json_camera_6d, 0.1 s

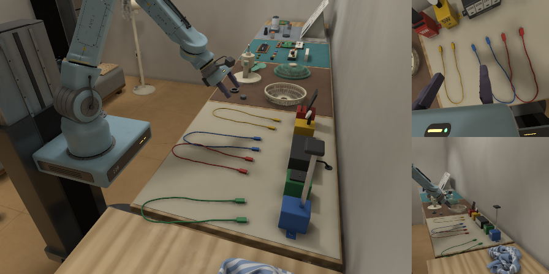R 76 -147 952, 61 77 21, -45 55 -70, 72. Base. Camera 608, -2 -83 -56
{"arm": {"position": [0.076, -0.147, 0.952], "rotation": [0.652, -0.334, -0.681, -0.453, 0.548, -0.703], "gripper": 0.072}, "base": [0.000, 0.000, 0.000]}

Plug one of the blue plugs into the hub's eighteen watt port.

{"arm": {"position": [0.093, -0.141, 0.932], "rotation": [0.613, -0.409, -0.676, -0.410, 0.567, -0.714], "gripper": 0.072}, "base": [0.000, 0.000, 0.000]}
